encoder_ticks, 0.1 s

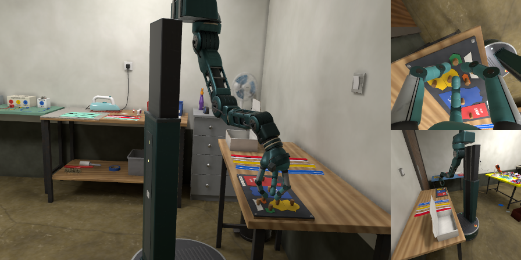R joints 89 34 60 12 -55 161, 111 -551 73, 0 0 -100, -29 96 0, 24, tips 0 -20 152, 17 10 152, -18 10 152. Torso joints 751. Base. Camera -500 -1334 475, 37 91 -20, 93 -37 5
3059,2434,2730,2189,1417,3877,24,0,-20,152,17,10,152,-18,10,152,751,0,0,2048

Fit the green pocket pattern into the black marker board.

3060,2415,2846,2177,1319,3899,47,0,-34,152,29,17,152,-30,17,152,751,0,0,2048
